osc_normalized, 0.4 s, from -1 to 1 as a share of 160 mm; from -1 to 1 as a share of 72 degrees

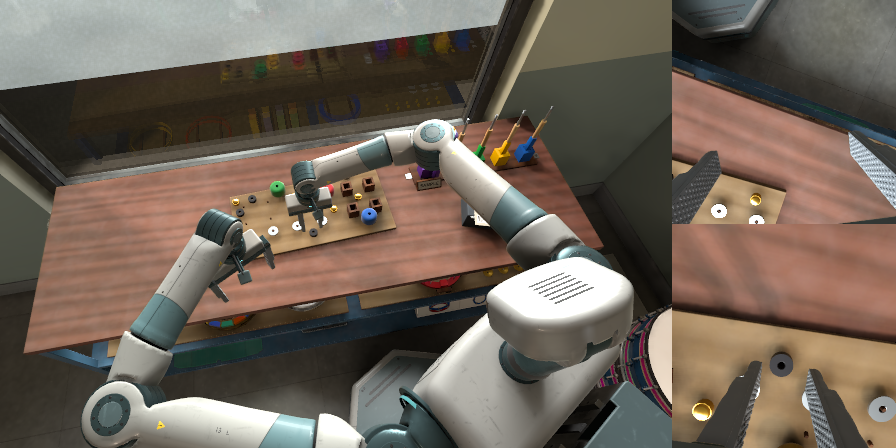R 678 -37 75, 0 0 -100, 43 90 0, 44. L 570 235 253, 0 0 -100, 0 100 0, 128. Base. Camera 143 285 1176, 39 -30 -87, -63 -77 -1

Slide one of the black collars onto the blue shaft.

[0.005, -0.017, -0.134, -0.002, 0.001, -0.008, 0.30, 0.000, 0.000, 0.000, 0.000, 0.000, 0.000, -1.00, 0.000, 0.000, 0.000]
